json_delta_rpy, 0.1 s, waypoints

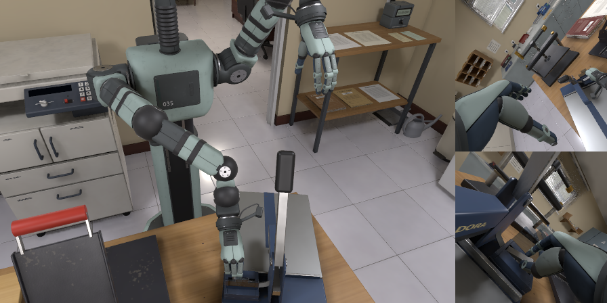R 679 11 65, 39 -3 -92, 88 -29 38, 2, tips 13 30 104, 13 53 106, 5 37 53, -9 36 46. L 516 224 487, 0 0 -100, -100 0 0, 81, tips 13 10 103, 18 -89 104, 3 -89 105, -11 -90 102. Camera 1079 -165 812, -73 26 -63, 33 94 1

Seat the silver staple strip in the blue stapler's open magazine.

{"right": {"position": {"x": -0.6, "y": -0.3, "z": 0.0}, "rotation": {"roll": 0.0, "pitch": 0.2, "yaw": 0.6}, "grip": 0.02, "thumb": {"thumb_x": 0.1, "thumb_y": -0.4, "thumb_z": -0.2}, "index": {"index_x": 0.2, "index_y": -0.2, "index_z": -1.0}, "middle": {"middle_x": 0.0, "middle_y": 0.0, "middle_z": -0.1}, "ring": {"ring_x": 0.0, "ring_y": -0.9, "ring_z": 0.9}}, "left": {"position": {"x": 0.2, "y": -0.2, "z": -0.1}, "rotation": {"roll": 0.1, "pitch": -0.1, "yaw": 0.0}}}
